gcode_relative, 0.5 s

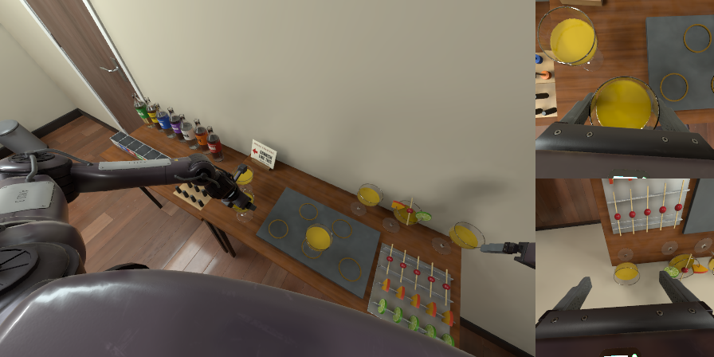R 390 -579 281, 33 -11 -94, 32 95 0, 110. L 464 194 156, 32 -15 -93, -43 -90 0, 94. Base. Camera 126 15 819, 56 14 -81, 23 -97 0

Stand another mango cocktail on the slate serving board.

T2 G91 G1 X-14.0 Y-98.6 Z1.9 A-0.1 B0.0 C-2.3 S88.1
